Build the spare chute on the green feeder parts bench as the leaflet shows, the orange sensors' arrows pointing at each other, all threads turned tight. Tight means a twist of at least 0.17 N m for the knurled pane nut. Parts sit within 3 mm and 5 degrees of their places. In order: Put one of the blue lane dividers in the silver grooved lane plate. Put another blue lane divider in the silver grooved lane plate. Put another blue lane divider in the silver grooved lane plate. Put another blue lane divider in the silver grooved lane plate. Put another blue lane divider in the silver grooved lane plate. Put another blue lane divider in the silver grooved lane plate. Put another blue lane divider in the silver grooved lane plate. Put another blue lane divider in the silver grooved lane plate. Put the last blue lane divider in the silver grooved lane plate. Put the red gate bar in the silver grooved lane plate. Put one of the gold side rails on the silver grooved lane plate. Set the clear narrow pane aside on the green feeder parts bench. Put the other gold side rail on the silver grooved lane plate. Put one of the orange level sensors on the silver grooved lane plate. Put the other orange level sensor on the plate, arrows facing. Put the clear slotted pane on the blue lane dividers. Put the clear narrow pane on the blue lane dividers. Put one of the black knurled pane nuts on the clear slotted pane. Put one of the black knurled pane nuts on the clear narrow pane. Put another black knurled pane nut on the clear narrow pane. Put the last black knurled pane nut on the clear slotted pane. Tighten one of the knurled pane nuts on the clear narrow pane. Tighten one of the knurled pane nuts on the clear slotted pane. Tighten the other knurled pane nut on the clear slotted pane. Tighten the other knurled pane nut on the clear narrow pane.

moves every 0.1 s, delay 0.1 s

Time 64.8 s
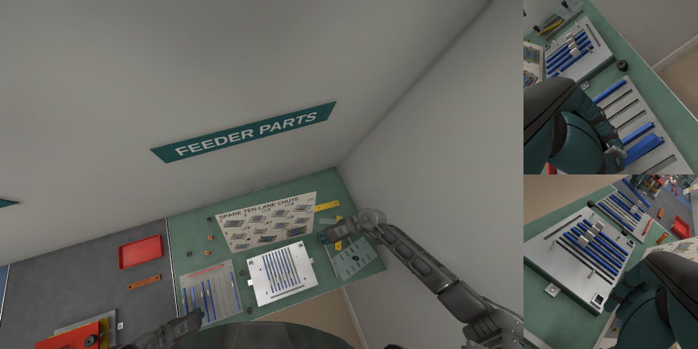C569 R576707260500600500407500463042t515519624i521575625m504576625r488576622e627612203 L441717183492600499405492471001t515461624i521445625m504444625r487450622e369594184 E500569

L551500520t500496499i500503499m500502499
L552500518502500499500t501492498i500505499m500503499
L552500519502500498500t501490497i499506498
L552500518502500498500
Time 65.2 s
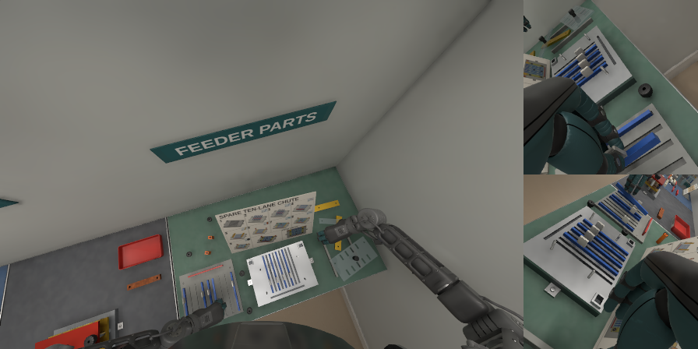C569 R576707260500600500407500463042t515519624i521575625m504576625r488576622e627612203 L462717191494600502405495470001t515461624i521445625m504444625r487450622e375606187 E500569

L552500518502500498500t501494498i499504498
L552500518502500498500t501496499i500503499m500502499
L552500518502500498500t500497499i500503499e528532511
L552500519502500499500
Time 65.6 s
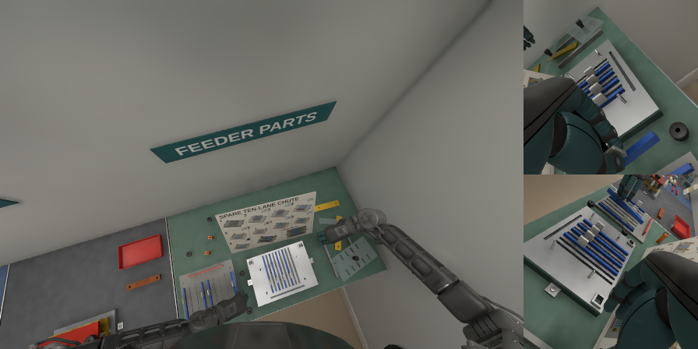C569 R576707260500600500407500463042t515519624i521575625m504576625r488576622e627612203 L484718199497600505405498470002t515461624i521445625m504444625r487450622e386620190 E500569

L552500520502500499500t500497499i500502499
L552500518502500498500t500497499
L552500519502500498500
L552500519502500498500t501495498i500503499
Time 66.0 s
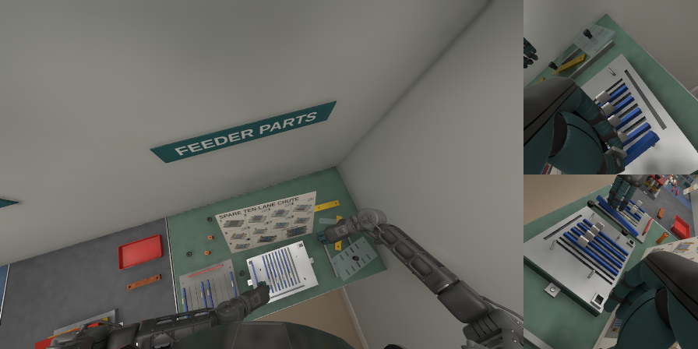C569 R576707260500600500407500463042t515519624i521575625m504576625r488576622e627612203 L506718207498600508404501470002t515462624i521445625m504445625r487450622e401631193 E500569

L552500519502500498500t501493498i500504499m500502499
L552500518502500498500t501492498i500505499m500503499e543518512
L552500518502500498500t501491497i500506498e544516513
L550503519502500498500t500492497e545513511
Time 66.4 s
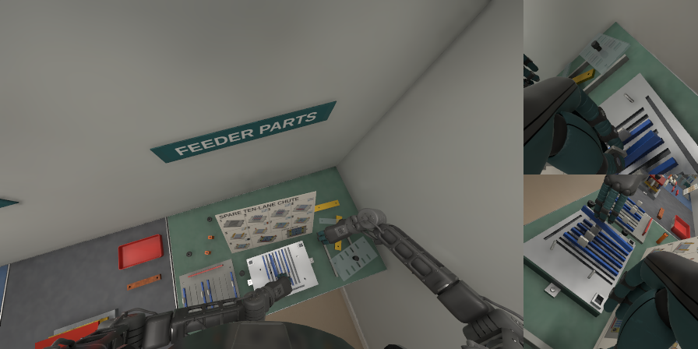C569 R576707260500600500407500463042t515519624i521575625m504576625r488576622e627612203 L528718215501599511405504471001t516461624i521445625m504445625r487450622e419639198 E500569

L545508516503500499500t500495499i499504499e544510507
L535514513504500500500t500496499i499503499m500502499e539506504
L520521507504500500500t500496499e529503499
L507521503503500500500t500497499i500502499e517500496
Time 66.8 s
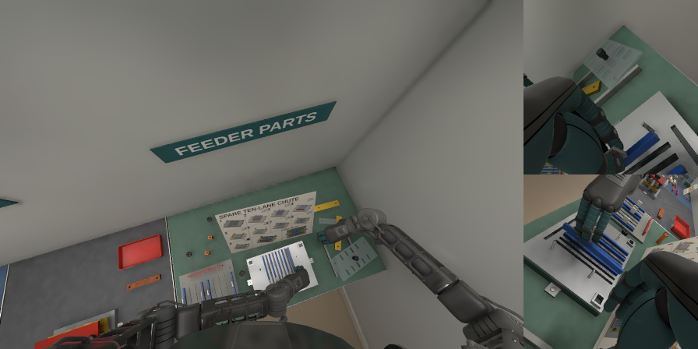C569 R576707260500600500407500463042t515519624i521575625m504576625r488576622e627612203 L543723220502599516405506471002t515462624i521445625m504445625r487450622e435642200 E500569

L500512499502500500500t500498499m501501499e507500497
Li500501500
L500500500
Lt500495499i500502499
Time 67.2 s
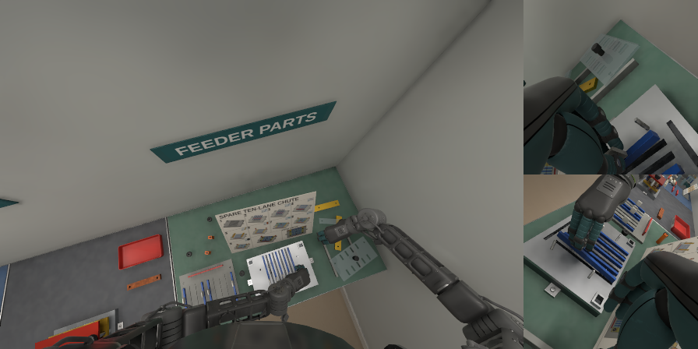C569 R576707260500600500407500463042t515519624i521575625m504576625r488576622e627612203 L543726220501598518405507471003t515462624i521445626m504445625r487450622e437642199 E500569

L500500500501500501500t501493498i500504498
L501501499504501503500
L501502499506501504500t501494498m500502499
L502503499507501504500t501493498i500504499m500503499
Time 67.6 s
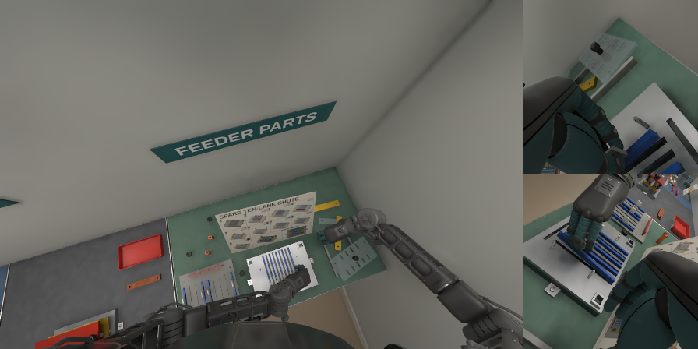C569 R576707260500600500407500463042t515519624i521575625m504576625r488576622e627612203 L544727220499598522404505472002t515461624i521445625m504444625r487450622e438642198 E500569

L501503500506501504500t501492498i499505499
L501501499503501502500
Lt500494498
L499500500t500496498i500504498m500502499
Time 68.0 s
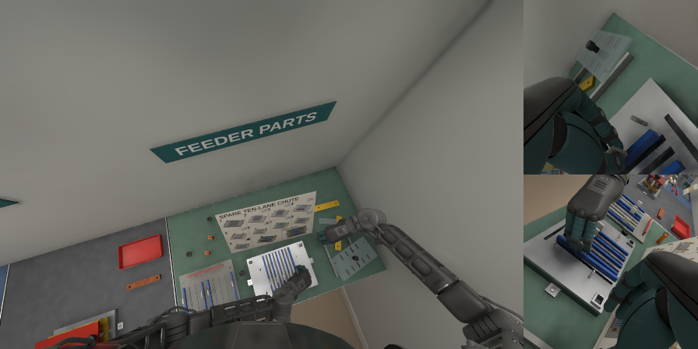C569 R576707260500600500407500463042t515519624i521575625m504576625r488576622e627612203 L544727220496596527404503473001t515461624i521445626m504445625r487450622e440642196 E500569

Lt500497499i500503499
Lt500498500i500501500m500501500
L499501500501501500500t501496499i500502500
L499503500501502500500i500502499
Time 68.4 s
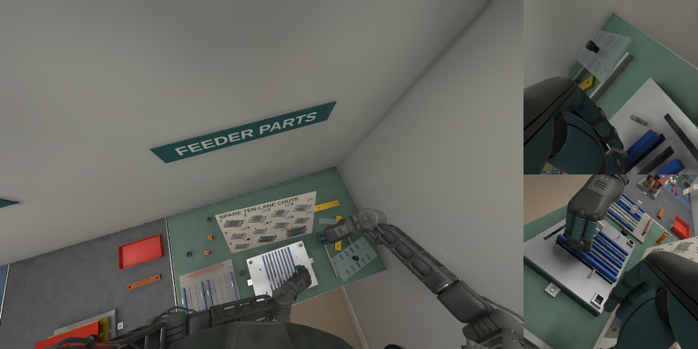C569 R576707260500600500407500463042t515519624i521575625m504576625r488576622e627612203 L544728220496596528404503474003t515462625i521445626m504444625r487450622e440642197 E500569

L499506499t501497499
L500506499t500498499i500501499
L501503498
L501502498499500500500
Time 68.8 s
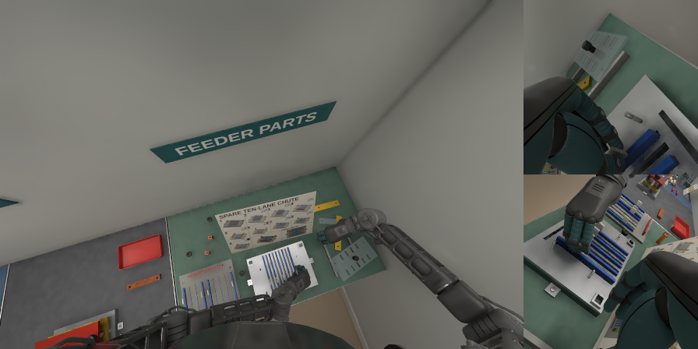C569 R576707260500600500407500463042t515519624i521575625m504576625r488576622e627612203 L544729220496596528403504475003t515462624i521445625m504445625r487450622e441642197 E500569

L500503499498500500500t500496499i500502499
L499503501498500499500t501493498i500504499m500502499
L499503502498500499500t502492498i500505499
L498503502498500500500m500503499
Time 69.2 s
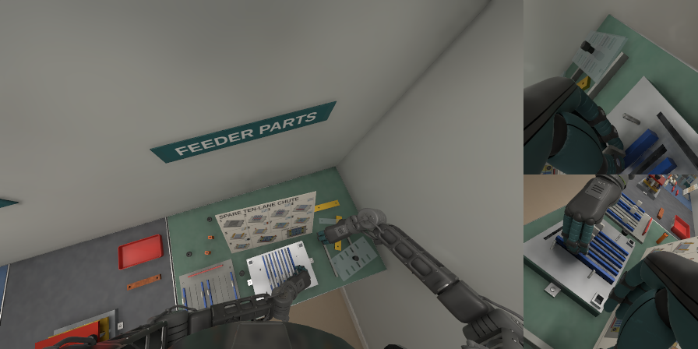C569 R576707260500600500407500463042t515519624i521575625m504576625r488576622e627612203 L544730220497597526403504475001t515461624i521445625m504444625r487450622e441642197 E500569

L499503501t501494498
L498503501t501496499i499504499m500502499
Lt501498500i499503499
Lt501499500
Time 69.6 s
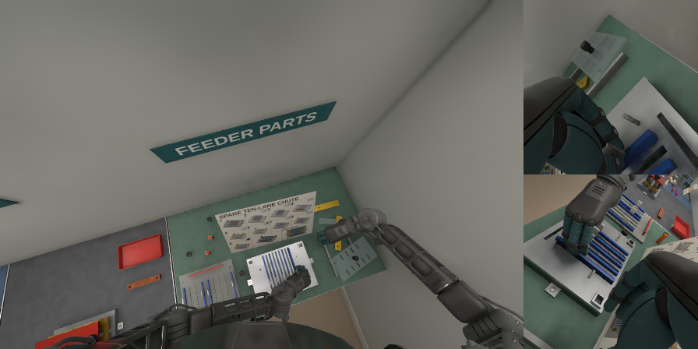C569 R576707260500600500407500463042t515519624i521575625m504576625r488576622e627612203 L544730220497597525403504475002t515461624i521445626m504444625r487450622e441642198 E500569

L498501501i500502499
L499498501502500499500m500501499
L500495501503500499500t500498500i500501500
L501493500504500498500
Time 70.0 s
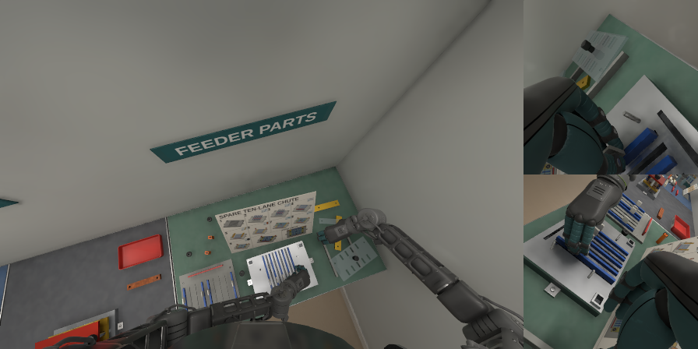C569 R576707260500600500407500463042t515519624i521575625m504576625r488576622e627612203 L543730220498596527403505475003t515462625i521445626m504445625r487450622e440642197 E500569

L501494500t500498499m500500501
hold
L500499500501500500500i500501499
Lm500501499
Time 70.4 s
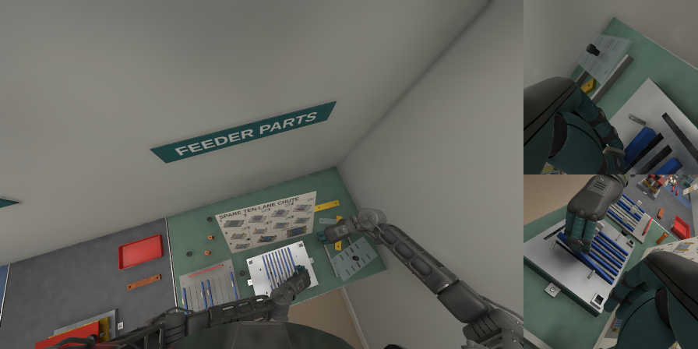C569 R576707260500600500407500463042t515519624i521575625m504576625r488576622e627612203 L544728220499596529403507475003t515463624i521445626m504444626r487450622e439642196 E500569

Lt500499500
Lt500498500
L501500501500500499500t500493498i500503499m500501499
L500502501499499498500
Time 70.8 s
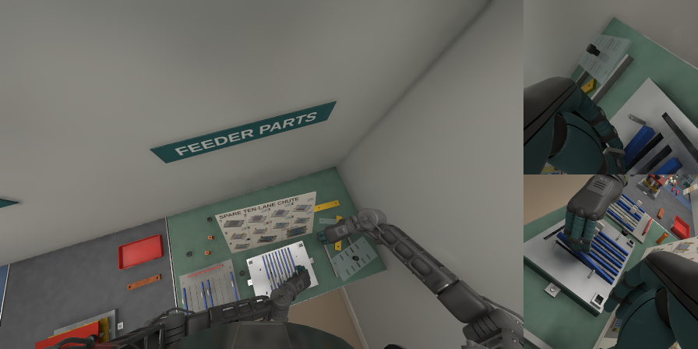C569 R576707260500600500407500463042t515519624i521575625m504576625r488576622e627612203 L544728220499596529403507475002t515462625i521445625m504445625r487450622e439642196 E500569

L499503501499498497500t500495499m500501500
L499504500t500496499
L500504500
L500503501t500497499
